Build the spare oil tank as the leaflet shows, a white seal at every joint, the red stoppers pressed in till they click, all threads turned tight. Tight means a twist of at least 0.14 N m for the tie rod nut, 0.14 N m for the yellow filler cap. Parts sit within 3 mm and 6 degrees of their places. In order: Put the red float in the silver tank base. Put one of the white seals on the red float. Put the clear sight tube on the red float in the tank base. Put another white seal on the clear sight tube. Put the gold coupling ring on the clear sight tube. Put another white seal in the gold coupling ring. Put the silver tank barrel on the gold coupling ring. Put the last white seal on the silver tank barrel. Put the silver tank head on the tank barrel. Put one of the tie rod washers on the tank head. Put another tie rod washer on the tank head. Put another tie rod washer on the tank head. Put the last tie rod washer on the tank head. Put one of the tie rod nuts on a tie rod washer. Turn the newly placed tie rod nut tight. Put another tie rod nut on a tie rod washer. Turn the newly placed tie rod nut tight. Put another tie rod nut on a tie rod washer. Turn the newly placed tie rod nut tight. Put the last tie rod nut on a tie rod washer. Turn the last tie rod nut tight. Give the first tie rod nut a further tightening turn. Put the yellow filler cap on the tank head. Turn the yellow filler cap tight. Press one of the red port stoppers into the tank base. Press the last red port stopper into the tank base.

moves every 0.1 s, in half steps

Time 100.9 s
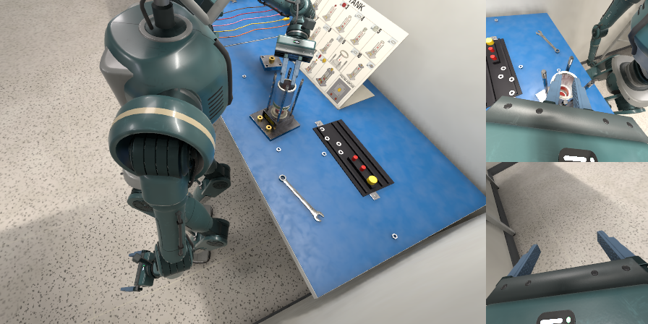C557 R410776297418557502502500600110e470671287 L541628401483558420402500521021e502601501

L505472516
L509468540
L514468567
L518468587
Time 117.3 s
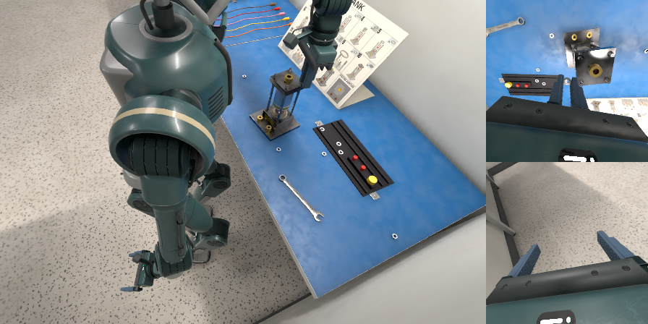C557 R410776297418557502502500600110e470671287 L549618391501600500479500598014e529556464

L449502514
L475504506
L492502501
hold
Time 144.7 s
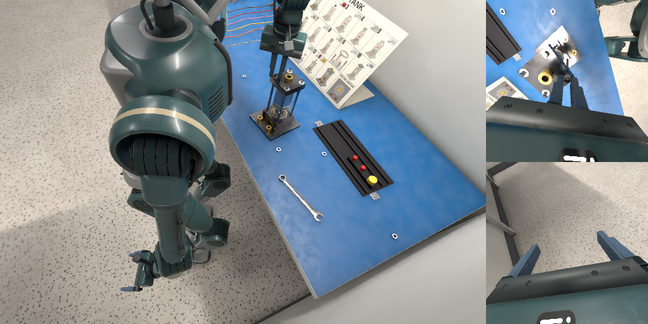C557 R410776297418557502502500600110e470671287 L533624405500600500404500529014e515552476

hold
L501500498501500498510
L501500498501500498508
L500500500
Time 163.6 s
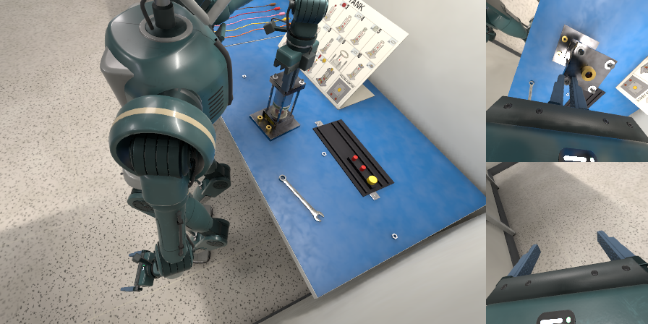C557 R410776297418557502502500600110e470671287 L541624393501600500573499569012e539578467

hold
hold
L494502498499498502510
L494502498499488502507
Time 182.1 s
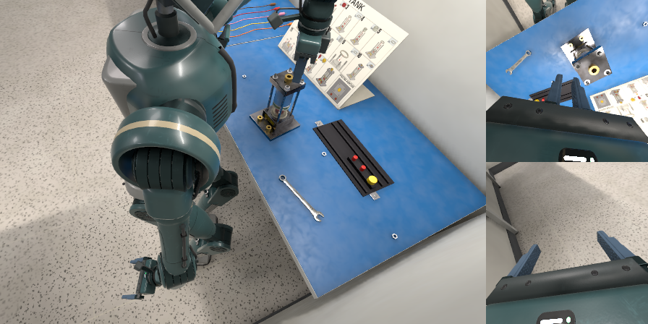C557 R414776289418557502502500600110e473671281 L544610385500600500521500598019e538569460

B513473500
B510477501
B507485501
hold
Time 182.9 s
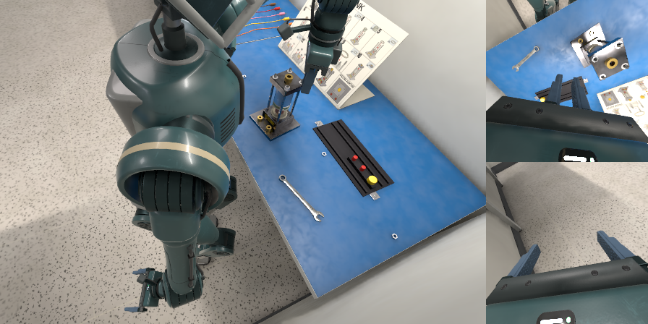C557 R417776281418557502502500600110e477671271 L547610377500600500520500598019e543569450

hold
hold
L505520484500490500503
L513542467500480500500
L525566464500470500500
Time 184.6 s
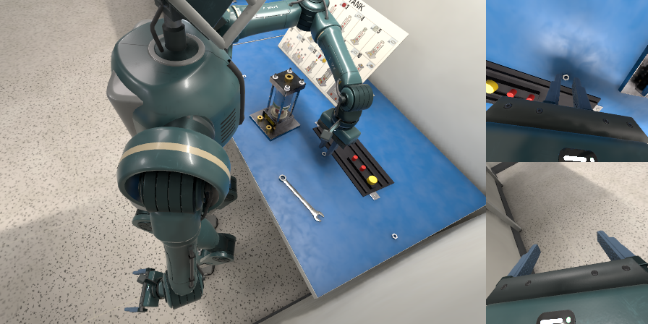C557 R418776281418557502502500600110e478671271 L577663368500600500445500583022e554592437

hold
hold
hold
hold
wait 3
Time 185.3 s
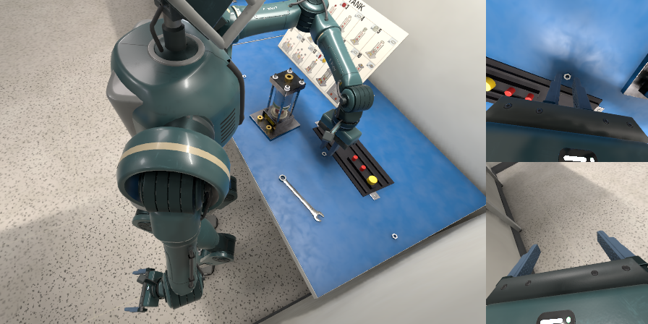C557 R417776281418557502502500600110e478671271 L578663368500600500443500582022e554593438

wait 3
L499514502
L500528503501502498500
L500532503
L500522500
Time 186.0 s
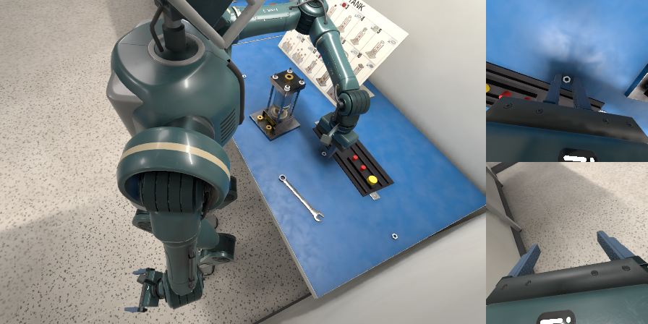C557 R417776281418557502502500600110e478671271 L578668368501600500444500583022e555595437

L500512500
hold
hold
L500502500500500500486
hold
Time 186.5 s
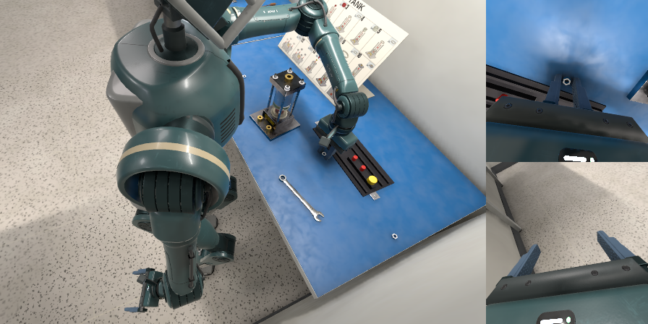C557 R417776281418557502502500600110e478671271 L578669368501600500444500583022e555596437

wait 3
L500502500
hold
hold
L499482504500496500500
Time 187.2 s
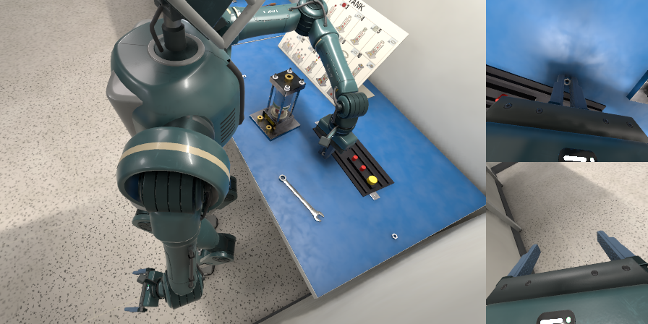C557 R417776281418557502502500600110e478671271 L578669368501600500444500583012e555596437

L497460513499492502500
L496438532499482502500
L494426551500472500500e477456546
L489418560500466500500e467450558
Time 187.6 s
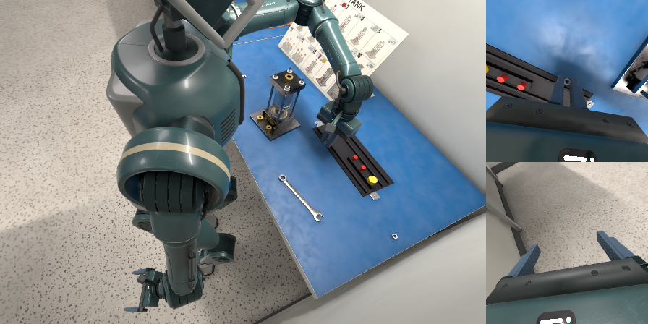C557 R417776281418557502502500600110e478671271 L577660373500600500436500577012e552590444

L485416562500464500500
L481416561500462503500
L476416560500462503500
L471418561499462502500
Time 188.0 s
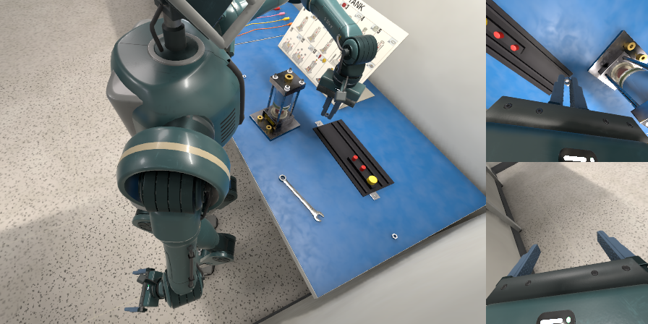C557 R417776281418557502502500600110e478671271 L574640387500600500416500555012e543581456

L466418560500462500500
L460422558502462501500
L453426557502464501500
L443436557500464500500e438478548
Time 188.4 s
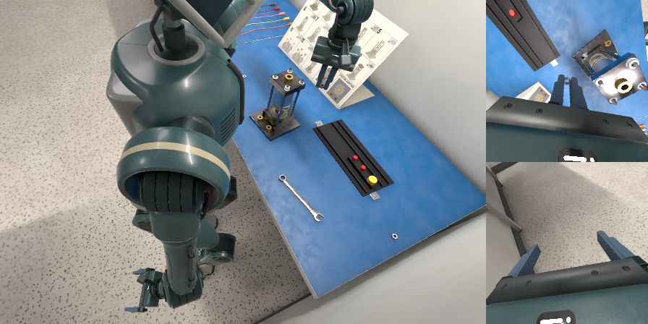C557 R417776281418557502502500600110e478671271 L566624400500600500405500530012e533576467

L433446557499462502500
L423468554500462503500
L420490547500466503500
L433506534500472503500
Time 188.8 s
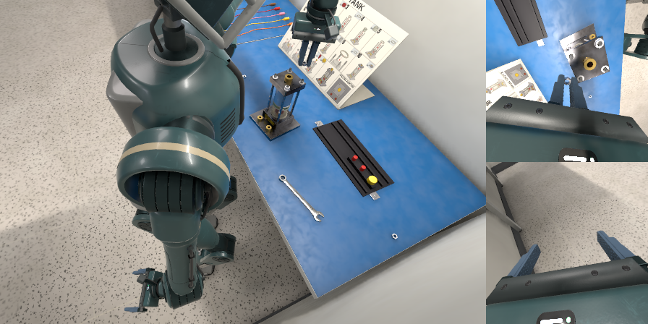C557 R417776281418557502502500600110e478671271 L550616411500600500400500504012e518576477

L450510522500480500500
L474508510500490500500
L492504504
hold
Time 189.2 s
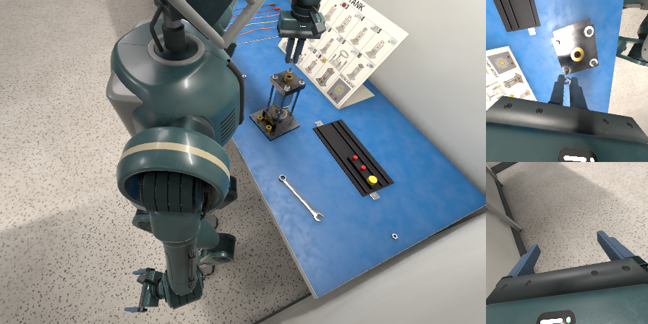C557 R417776281418557502502500600110e478671271 L544617414501600500400501495012e513578481

hold
hold
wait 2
L502508491500498500500
L504516485500496500500
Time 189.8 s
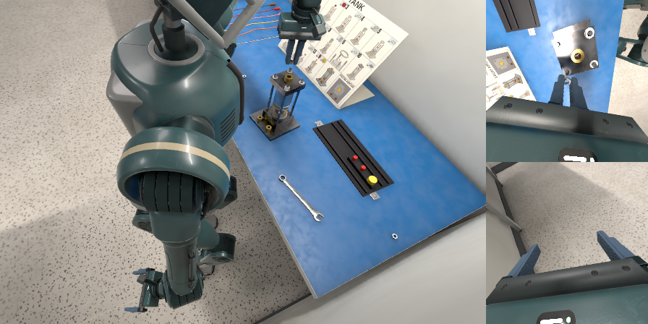C557 R417776281418557502502500600110e478671271 L544618414501600500400501495012e514578481

L504518488
L502514494499498502500
L500510497
L500510500
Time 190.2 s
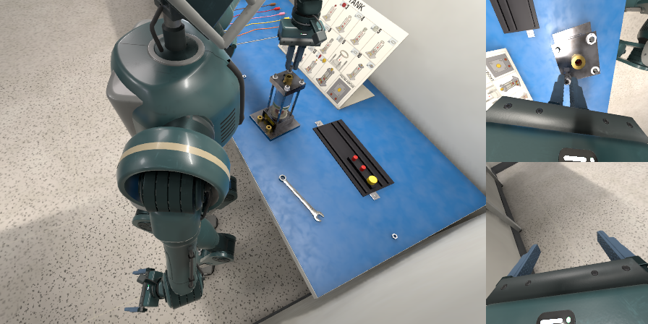C557 R417776281418557502502500600110e478671271 L544621412500600500400500493012e515579480

L500510500
L500510500
hold
L500512500
hold
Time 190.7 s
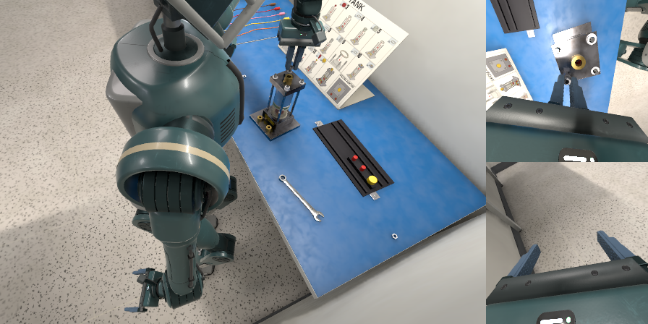C557 R417776281418557502502500600110e478671271 L544621412500600500400500493012e515579480

hold
hold
L500504500
L499498502
L499500502500502500500
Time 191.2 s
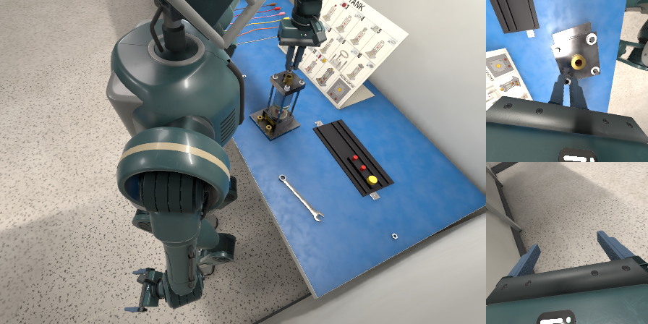C557 R417776281418557502502500600110e478671271 L544621412500600500400500493012e515579480

L499504502
L499508502
L500510500
hold
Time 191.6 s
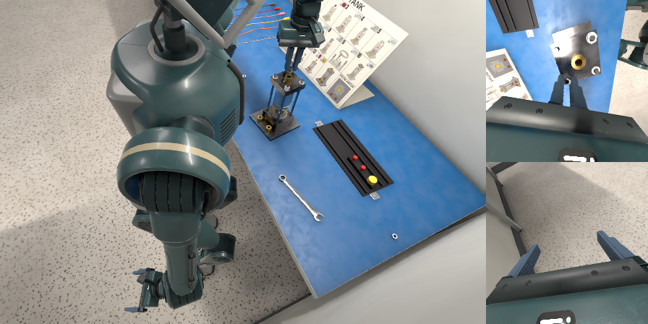C557 R417776281418557502502500600110e478671271 L544623412500600500400500494012e515579480

L500502500
hold
hold
hold
L500500500500544500500e498494499
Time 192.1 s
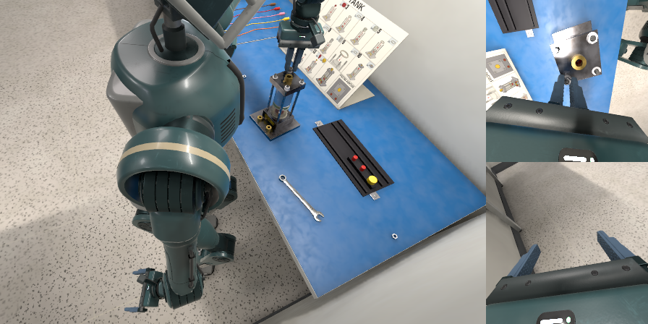C557 R418776281418557502502500600110e478671271 L544623412500600500400500496012e515580480

L500500500500586500500
L500500500500604500500
L500500500501606498500
L500500500501608498500
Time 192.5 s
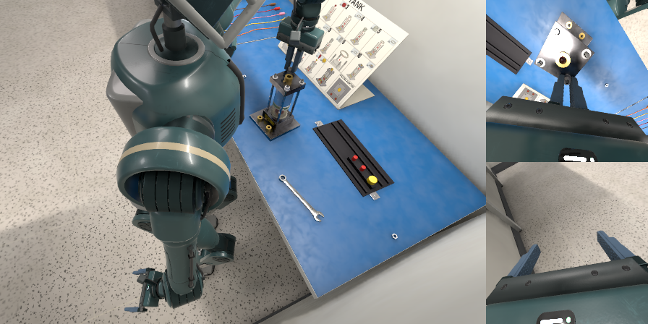C557 R417776281418557502502500600110e477671271 L544623412500600500424500565012e516581480

L500500500501608498500e503504500
L500500500500606500500
L500500500501606498500
L500500500501608498500
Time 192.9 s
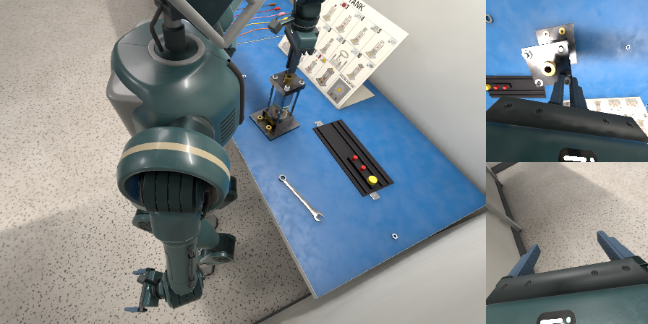C557 R417776281418557502502500600110e478671271 L544623412500600500481500598012e517582480

L500500500501608498500e503504500
L500500500500608500500
L500500500500600500500
L500500500501564498500
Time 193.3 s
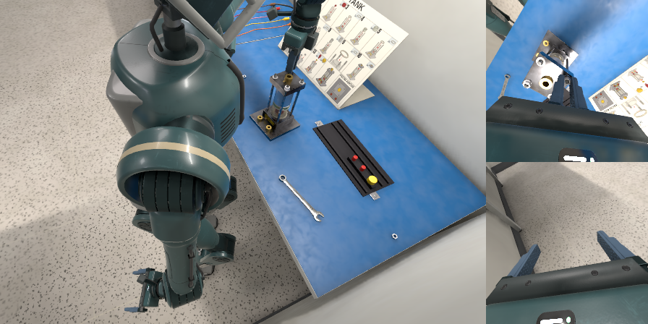C557 R417776281418557502502500600110e477671271 L544623412500600500554500584012e518584480

hold
L500500500500504500500
hold
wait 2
L500500500500498500510
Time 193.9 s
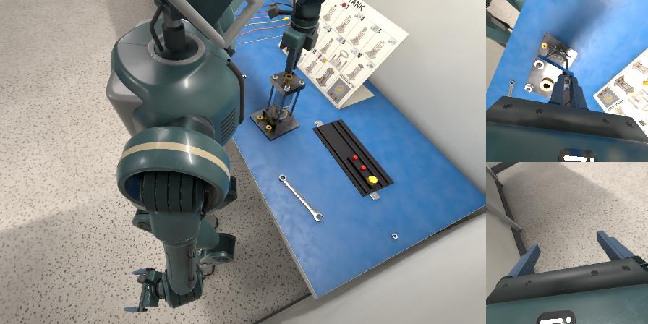C557 R417776281418557502502500600110e477671271 L544623412500600500563500578012e518584480

L500500500500490500507
L500500500500452500500e496494502
L500500500499410502500
L500500500499388502500e494490501
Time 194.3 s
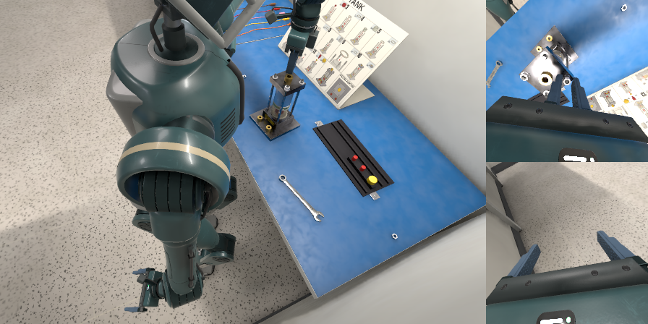C557 R417776281418557502502500600110e477671271 L544623412500600500534500594019e517583480

L500502500499384502500
L500500500500384500500
L500500500500384500500e494490501
L500500500500384500500
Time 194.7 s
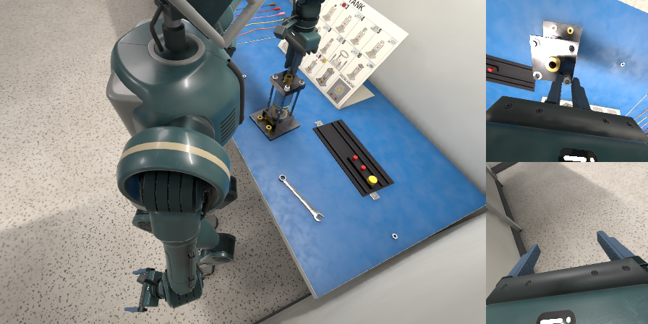C557 R417776281418557502502500600110e477671271 L544623412500600500444500583019e517582480

L500500500499384502500
L500500500499384502500e494490501
L500500500499384502500
L500500500500386500500
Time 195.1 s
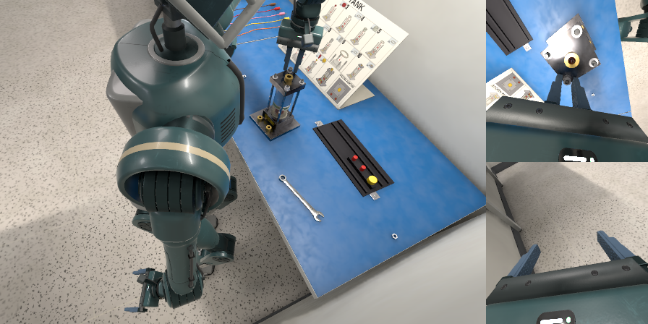C557 R418776281418557502502500600110e478671271 L544623412500600500401500515019e515580480

L500500500500384500500e496490499
L500500500500384500500
L500500500499384502500
L500500500499384502500e493488499
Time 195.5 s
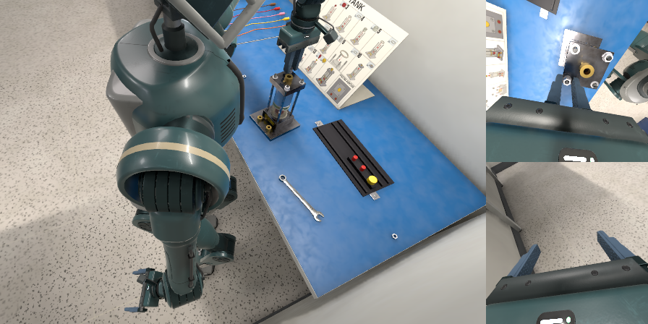C557 R417776281418557502502500600110e478671271 L544623412500600500422500437019e515578480

L500500500499384502500
L500500500500384500500
L500500500500384500500
L500500500500386500500e496488499
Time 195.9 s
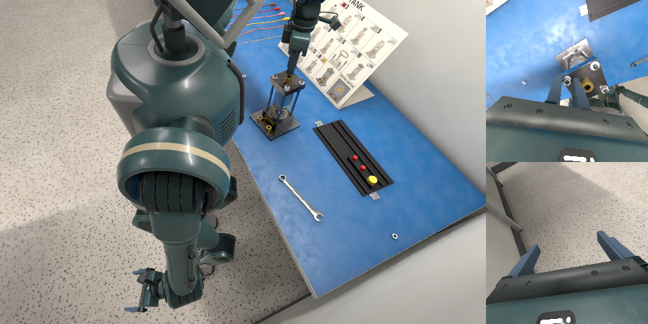C557 R417776281418557502502500600110e478671271 L544623412500600500495500400019e514576480

L500500500499386502500
L500500500499384502500
L500500500499382502500e494488498
L500500500500384500500
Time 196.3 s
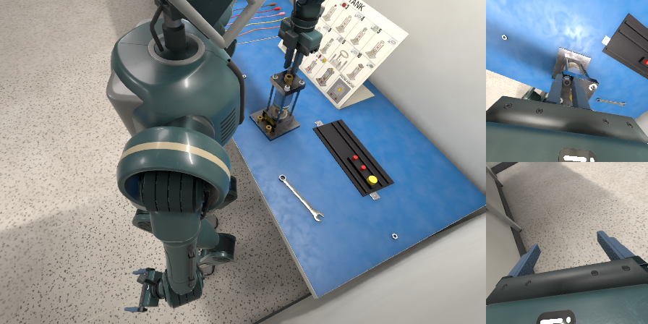C557 R417776281418557502502500600110e477671271 L544623412500600500562500422019e513574480

L500500500500388500500
L500500500499408502500
L500500500499432502490e496492499
L500500500500462500500
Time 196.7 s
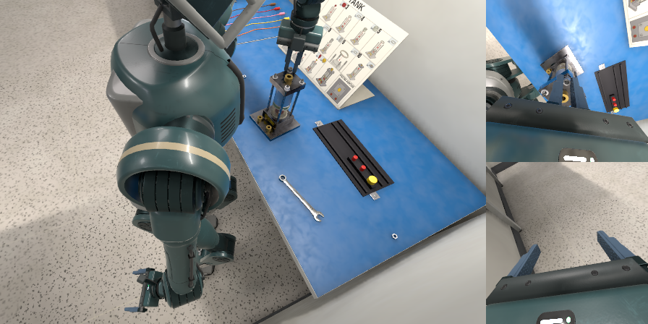C557 R417776281418557502502500600110e477671271 L544623412500600500598500481012e512572480

hold
L500500500500522500500
L500500500500554500500
L500500500500586500496
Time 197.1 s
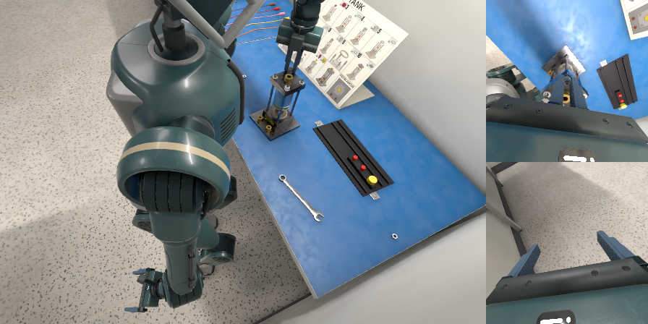C557 R417776281418557502502500600110e478671271 L544623412500600500591500459012e512573480

L500500500501604498500e504508501
L500500500501612498500
L500500500501616498500e504508501
L500500500501616498500
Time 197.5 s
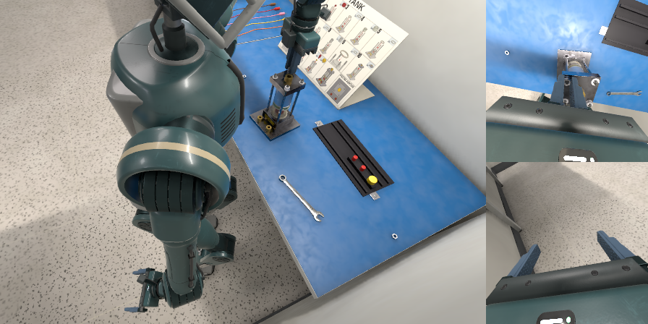C557 R417776281418557502502500600110e477671271 L544623412500600500543500410012e513575480

L500500500501616498500e504508501
L500500500501616498500
L500500500500616500500
L500500500500616500500e502504501
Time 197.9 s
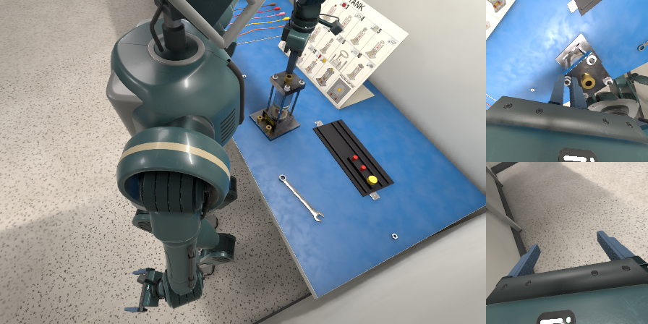C557 R417776281418557502502500600110e477671271 L544623412500600500453500412012e514577480

L500500500501616498500
L500500500501616498500
L499500502500616500500
L500500500500616500500e503510502
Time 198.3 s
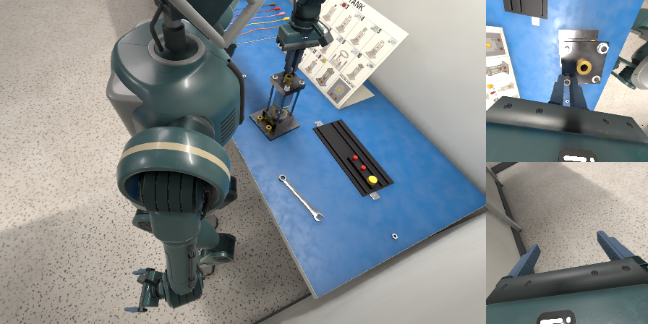C557 R417776281418557502502500600110e477671271 L544623412500600500403500476012e515579480

L500500500501616498500
L500500500500616497500
L500500500498616499500e500504500
L500500500500616500500
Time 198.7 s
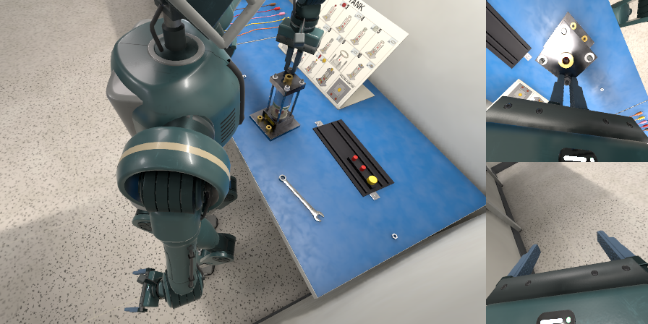C557 R418776281418557502502500600110e478671271 L544623412500600500417500555012e516580480

L500500500501616498500
L500500500501616498500
L500500500501616498500e504510501
L500500500500616500500
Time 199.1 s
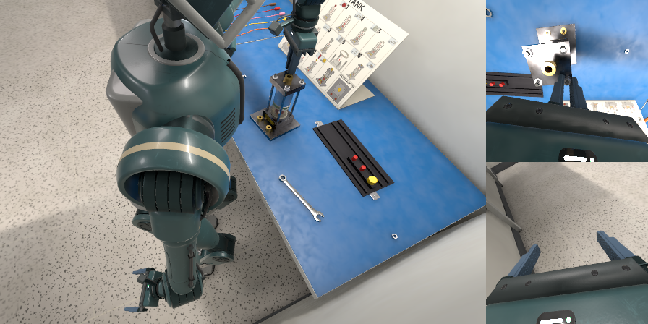C557 R417776281418557502502500600110e477671271 L544623412500600500475500597012e517582480

L500500500500616500500e502506501
L500500500500616497500
L500500500500608497500
L500500500500570500500
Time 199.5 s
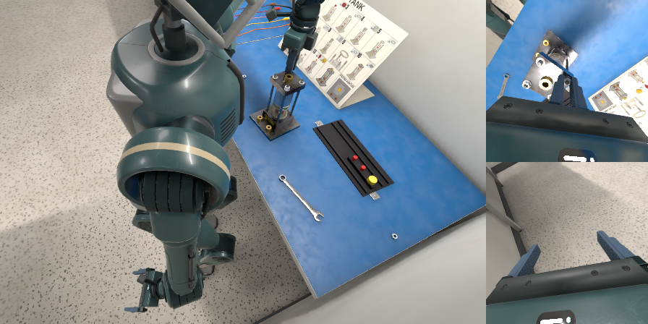C557 R417776281418557502502500600110e478671271 L544623412500600500559500581012e517584480

hold
hold
L501500498500500500500
L500500500500500500510
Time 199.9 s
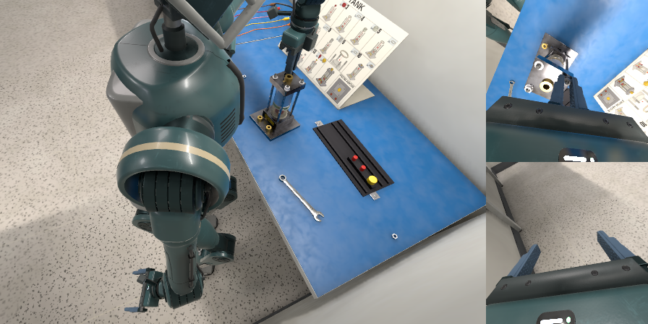C557 R417776281418557502502500600110e478671271 L544623412500600500563500578012e518585480

L500500500500498500507
L500500500500488500500
L500500500500452500500e496488499
L500500500500412500500
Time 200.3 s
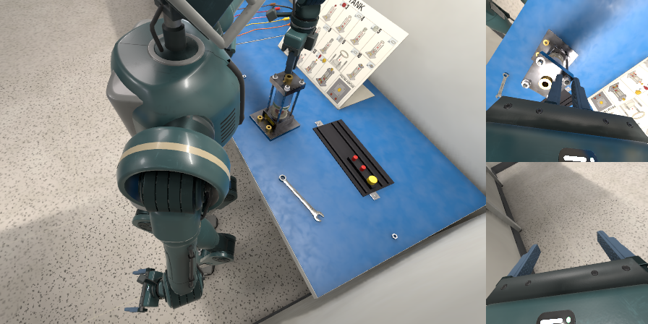C557 R418776281418557502502500600110e478671271 L544623412500600500544500590019e517584480

L500500500500390500500
L500500500499384502500
L500500500499384502500e496490499
L500500500499384502500
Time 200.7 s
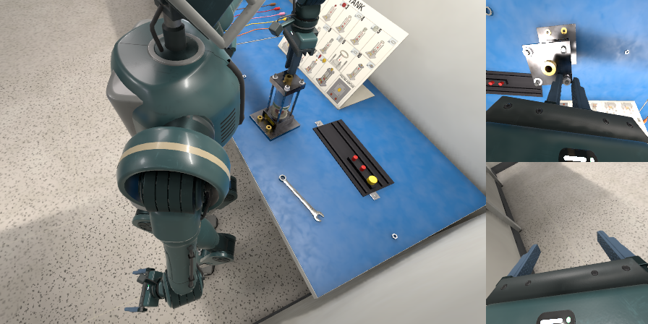C557 R417776281418557502502500600110e478671271 L544623412500600500473500596019e517582480

L500500500500382500500
L500500500499384502500e496490499
L500500500499384502500
L500500500500384500500
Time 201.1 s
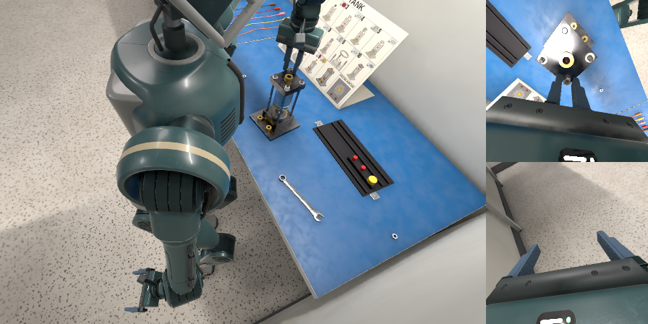C557 R417776281418557502502500600110e477671272 L544623412500600500406500535019e516580480

L500500500500384500500
L500498500500384500500e494486498
L500500500499384502500
L500500500499384502500
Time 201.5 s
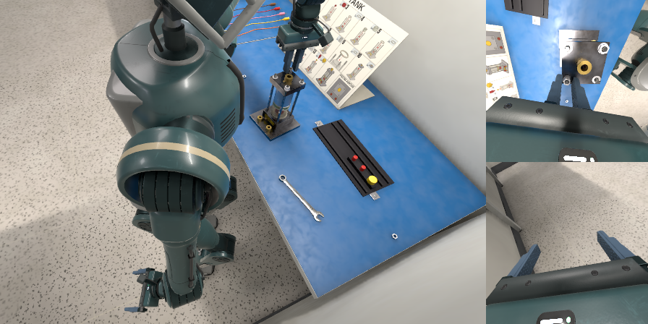C557 R417776281418557502502500600110e478671271 L544623412500600500411500455019e515578480

L500500500499384502500
L500500500500382500500e494486498
L500500500500384500500
L500498500500384500500
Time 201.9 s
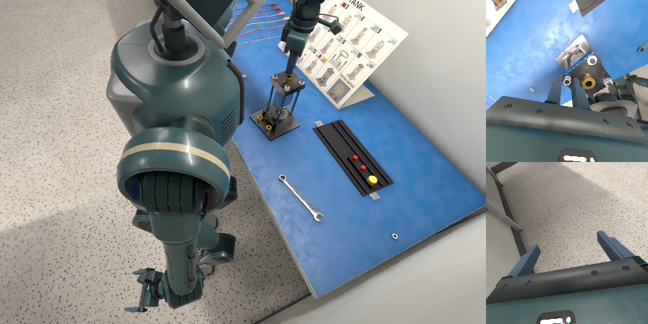C557 R417776281418557502502500600110e478671271 L544623412500600500474500404019e514576480

L500500500499384502500
L500500500499384502500e494486498
L500500500499384502500
L500500500500384500500
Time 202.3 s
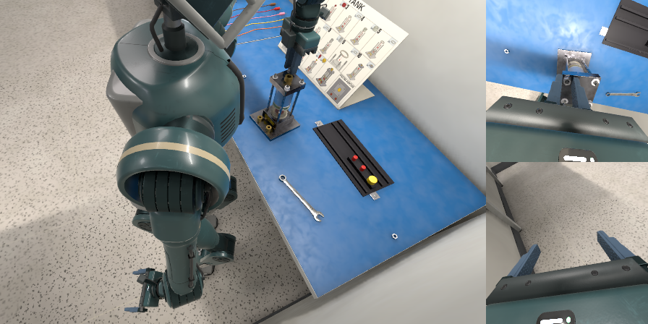C557 R417776281418557502502500600110e478671271 L544623412500600500554500416019e513574480

L502500501500384500500
L502498501500388500500e494486498
L500500500499408502500
L500500500499434502490
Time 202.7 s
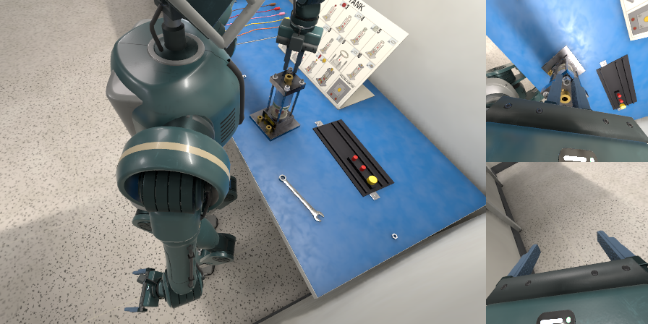C557 R417776281418557502502500600110e477671271 L544623412500600500594500467019e512572480

L500500500499462502500
L500500500500486500500
L500500500500522500500
L500500500500554500500
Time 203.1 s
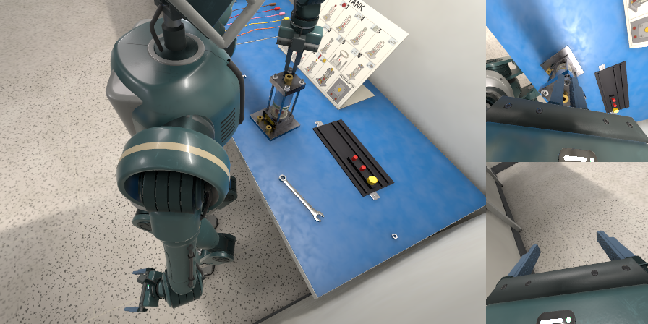C557 R417776281418557502502500600110e477671271 L544623412500600500597500477012e512572480

L500500500501584498496e503504500
L500500500501606498500
L500500500501614498500
L498500499501616498500
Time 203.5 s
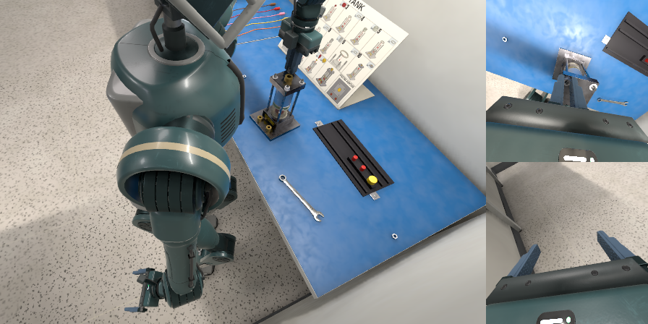C557 R417776281418557502502500600110e477671271 L544623412500600500552500415012e513574480

L498500499501616498500e504506501
L498500499500616500500
L497500500500614500500
L497500500500616500500e502508501
